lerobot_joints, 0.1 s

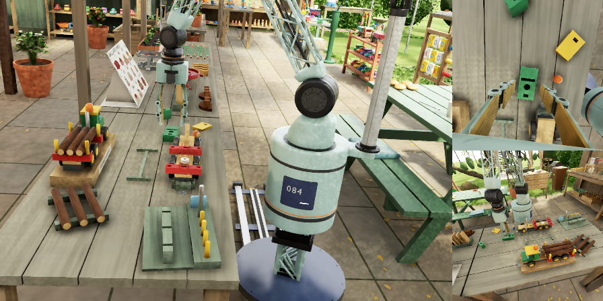R joints 92 28 128 1 24 70, 15 -573 80, 0 1 -100, -31 95 1, 72. Torso joints 34. Base. Camera 1509 122 667, -88 -26 -40, -32 95 7
{"j1.pos": 91.7, "j2.pos": 28.4, "j3.pos": 128.3, "j4.pos": 0.6, "j5.pos": 23.7, "j6.pos": 69.9, "grip.pos": 41, "t1.pos": 33.9, "forward.pos": 0.0, "left.pos": 0.0, "turn_left.pos": 0.0}

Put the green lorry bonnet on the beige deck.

{"j1.pos": 91.6, "j2.pos": 28.8, "j3.pos": 128.7, "j4.pos": -0.2, "j5.pos": 22.5, "j6.pos": 70.8, "grip.pos": 41, "t1.pos": 34.0, "forward.pos": 0.0, "left.pos": 0.0, "turn_left.pos": 0.0}
